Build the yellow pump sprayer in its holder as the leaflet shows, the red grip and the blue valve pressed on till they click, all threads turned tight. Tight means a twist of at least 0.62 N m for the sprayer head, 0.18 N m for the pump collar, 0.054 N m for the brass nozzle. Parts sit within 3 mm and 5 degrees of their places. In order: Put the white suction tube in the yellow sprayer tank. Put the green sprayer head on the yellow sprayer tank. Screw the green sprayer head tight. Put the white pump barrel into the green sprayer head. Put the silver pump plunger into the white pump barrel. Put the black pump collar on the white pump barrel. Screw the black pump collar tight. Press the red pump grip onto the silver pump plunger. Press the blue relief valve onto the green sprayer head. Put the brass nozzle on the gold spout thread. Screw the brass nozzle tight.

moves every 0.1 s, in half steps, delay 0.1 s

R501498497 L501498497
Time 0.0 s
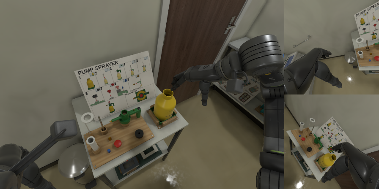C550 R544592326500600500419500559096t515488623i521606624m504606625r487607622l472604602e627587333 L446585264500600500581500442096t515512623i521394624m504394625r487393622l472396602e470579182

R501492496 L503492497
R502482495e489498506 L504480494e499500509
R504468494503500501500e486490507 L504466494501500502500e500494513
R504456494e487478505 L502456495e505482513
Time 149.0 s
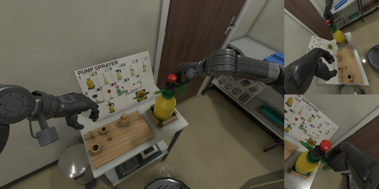C550 R550612363497600507456493589004t515538624i524558625m506557625r490543556l478542551e640584338 L459601303500600500435500424028t515474624i524432625m506432625r490459566l479461560e428575214

R501524497
R501528497
R501526497
hold
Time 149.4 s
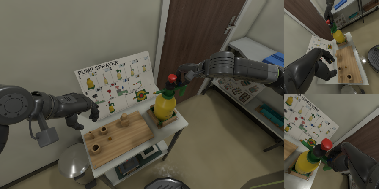C550 R550614363497600507456492589004t515538624i524557625m506557625r490543556l478542551e640584338 L459601303500600500435500424028t515474624i523432625m506432625r490459566l479461560e428575214

R501510497t503520492i498491496e501494502
R501500497
R501500497
hold
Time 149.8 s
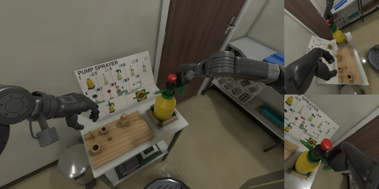C550 R550614363497600506456493589004t515538624i524558625m506557625r490543556l478542551e640583338 L459601303500600500435500424028t515474624i523432625m506432625r490459566l479461560e428575214

hold
Rt502515495i499492498m499493497
Rt501505498i499497499m500497499
Rt500499500i500501500m500501500
Rt500499500
Rt500498500i500502500m500502500
Rt500498500i500502500m500503500
Rt500493500i500506500m500506500r500499501l500499501
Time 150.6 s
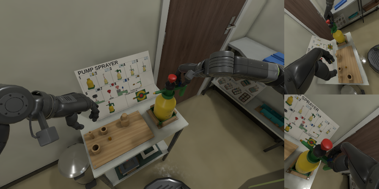C550 R550614363497600506456493589009t514536624i524561625m506559625r490543556l478542551e640583338 L459601303500600500435500424028t515474624i523432625m506432625r490459566l479461560e428575214

Rt500488500i500512500m500513500r500499502
Rt501484500i500515500m500516500r500498506l501498505
Rt501486500i500512500m500513500r500499504l501499504
hold
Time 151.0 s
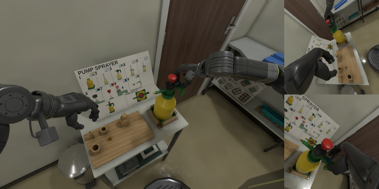C550 R550614362497600506456494589038t515522624i524574625m506575625r490541560l479540554e640583338 L459601303500600500435500424028t515474624i523432625m506432625r490459566l479461560e428575214

Rm500502500r500498503l500500502
Rr500498503
Rr500499503l500500502
R502494499l500500502 L502502499500498500500
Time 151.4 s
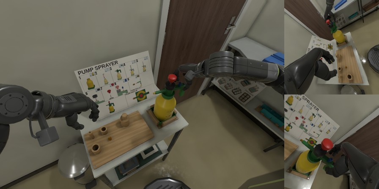C550 R550614362497600506456494589048t515516624i524578625m506579625r490539563l478540557e640583338 L459601303500600500435500424028t515474624i524432625m506432625r490459566l479461560e428575214

R502476499r500501501 L504520505500492500500
R502456499r500501501 L507542514500486500500
R499438498r500501501l501500501 L511570524500476500500
R499432498 L514592531500468500500
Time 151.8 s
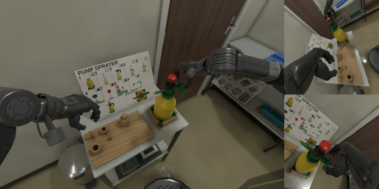C550 R550610363497600506456493589048t515516624i524578625m506579625r490540565l478540559e640582339 L459606305500600500439500421028t515474624i524432625m506432625r490459566l479461560e428577214

R497430497499498498500r500500501 L514602533500464500500e503526508
R490434495499492498500 L515604535502464499500
R466456489495482498500 L515602535503464501500
R447480483492474496500 L516606532501466502500
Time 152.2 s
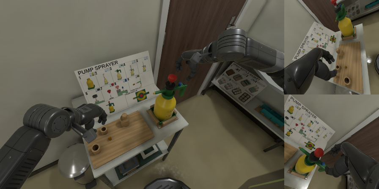C550 R548595362498600505452494588048t515515624i524578625m506579625r490540566l479540559e634575341 L462629313500600500463500407028t515474624i523432625m506432625r490459566l479461560e429585218

R443494483492472496500 L512602527500472500500
R454496485495476498500 L508600521502480499500
R475496490497486499500 L506594511503488501500
R493496494498494501500 L505588502503494501500e511536507
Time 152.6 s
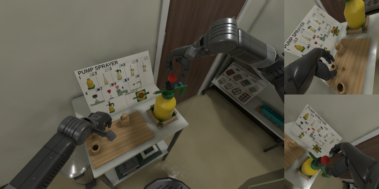C550 R538594359500600500438500579048t515515624i524578625m506579625r490540566l479540559e627575344 L464648318500600499479499402028t515474624i523432625m506432625r490459566l479461560e431592222

L502572499e508526505
L502554499
L502528499
hold
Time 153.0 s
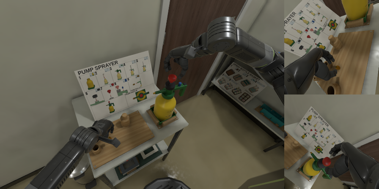C550 R537594358500600500436500577048t515515624i524578625m506579625r490540566l479540559e626575344 L465664319500600500482500402028t515474624i523432625m506432625r490459566l479461560e433599223

L499498498
hold
hold
R501512497 L501512497
R501524497 L499528498
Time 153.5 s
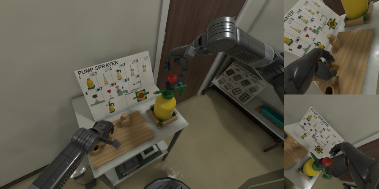C550 R537594359500600500436500577048t515515624i524578625m506579625r490540566l479540559e626575344 L464665318500600500482500402028t515474624i523432625m506432625r490459566l479461560e433599223

R502530499 L502536499
R502526499 L500530500
R501516497 L502518499
hold
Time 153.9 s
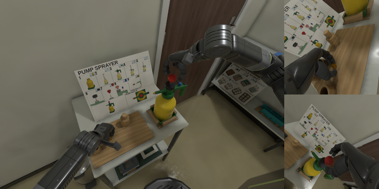C550 R537599359500600499436500577048t515515624i524578625m506579625r490540566l479540559e627578343 L464671318500600500482500402028t515474624i523432625m506432625r490459566l479461560e434602224

L501498497
hold
hold
Rt500505500i500495500m500495500 Lt500495500i500504500m500504500
hold
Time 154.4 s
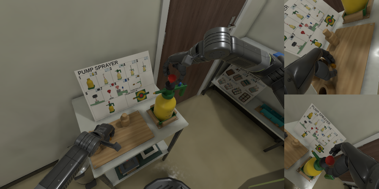C550 R537600358500600500436500577048t515516624i524578625m506578625r490540566l479540559e627579343 L464672318500600500482500402027t515474624i523432625m506432625r490459566l479461560e434602224

Ri500495500m500495500 Li500505500m500505500
Rt500503500i500495500m500495500 Lt500496500i500505500m500505500
Rt500503500i500495500m500495500 Li500505500m500505500
Rt500503500i500495500m500495500 Lt500497500i500505500m500505500
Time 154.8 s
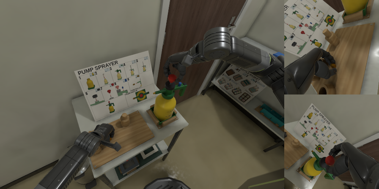C550 R537600358500600500436500577034t516521624i524570625m506570625r490540566l479540559e627579343 L464672318500600500482500402014t515468624i524439625m506439625r490459566l479461560e434602224

Rt499503500i500495500m500495500 Lt500496500i500505500m500505500
Rt499499500i499500500m500499500 Lt500501500i500505500m500505500
Rt500505499i499498499m500498499r500500499 Lt500497499i500501499m500501499
Rt501511498i499496499m500496498r500500497l500500497 Lt501491497i499503498m500502498r500500498l500500498
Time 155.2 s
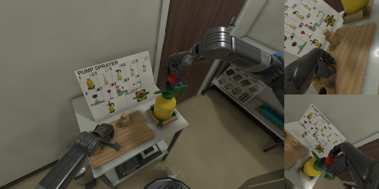C550 R537600358500600500436500577032t515522624i524569625m506569625r490540566l479540559e627579343 L464672319500600500482500402010t515468625i524443626m506443626r490459566l479461560e434602224

Rt501514497i499493498m500494497 Lt501485495i499504498m500504497r500500497
Rm500494498r500500497 Lt501486495i499506498m500506497r500500497l501500497
Rt501513497i499492498m500493498r500500497l501500498 L501486497t501487496r500500497
Rr500500497l501501498 L501466497i498507498r500500497l501499497
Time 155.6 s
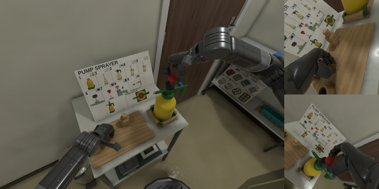C550 R537600358500600500436500577029t515524624i524568625m506568625r490540563l479540557e627579343 L464672318500600500482500402008t515465623i524442625m506442625r490460563l479461557e434602224

Rr500500497l500501498 L502436499r500500497
Rr500500497l500500498 L503410501r500500497l500500498
L503394501499498498500r500499497l500500498
Rr500501498l500501498 L505394502499498492500e487454500
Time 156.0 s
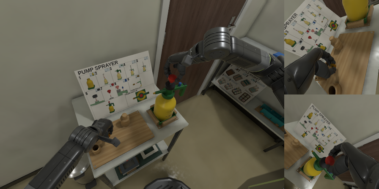C550 R537600358500600500436500577029t515524624i524568625m506568625r490540559l479540554e627579343 L464658319500600501482501402008t515465624i523442625m506443625r490460560l479460554e432598222

L512400510501496480500r500499498l500499498
L521420518502492465500
Rr499501499l500501499 L529440526503488450500
L535454532503484439500r500499499l500499499
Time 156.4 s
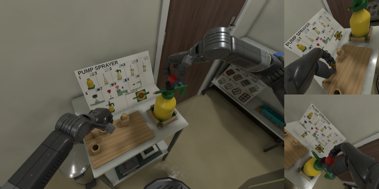C550 R537600358500600500436500577029t515524624i524568625m506568625r490541558l479541552e627579343 L468639321518598502487504401008t515465624i523442625m506443625r490459557l479460552e430591222

L540464534504482435500
Rr500501499l500500499 L540472534506482434500
L540476534506482434500
L542478534506482434500
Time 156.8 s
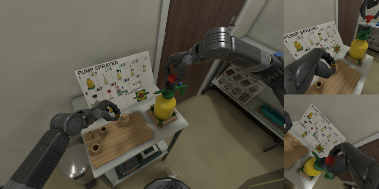C550 R537600358500600500436500577029t515524624i524568625m506568625r490542556l478542551e627579343 L478632329560579510503510401008t515465624i523442625m506443625r490458557l478459551e432596224

L544478533506482434500
L546478532505482432500
L547480534503482433500e534564511
L548480533501482434500
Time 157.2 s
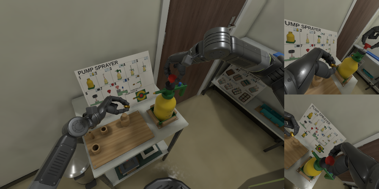C550 R537600358500600500436500577029t515524624i524568625m506568625r490542556l478542551e627579343 L488626337588542522520508402008t515465624i523442625m506443625r490458557l478459551e437608225

L545482530488480438500
L544486527470482443500
L541486519454486451500
L532492512441492462500e459396545
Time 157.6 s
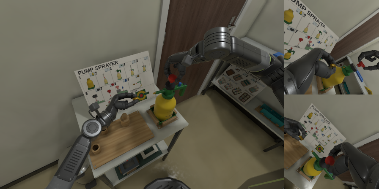C550 R537600358500600500436500577029t515524624i524568625m506568625r490542556l478542551e627579343 L497622344595505531532483407008t515465624i523442625m506443625r490458557l478459551e442616229

Re502492499 L522496507434496471500e457364552
L515498505427498476500e476370556
L514498503425500474500e493388556
L517498505425500474500e507414555
